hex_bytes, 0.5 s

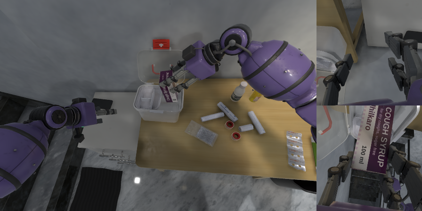R -7 463 361, -73 68 7, -9 1 -100, 59. L -297 570 282, 21 87 45, -97 25 -2, 71. Camera 723, -10 88 47, 99 11 0

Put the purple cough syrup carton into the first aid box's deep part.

AAE7FBAB07F38028109558007FF800800800800727
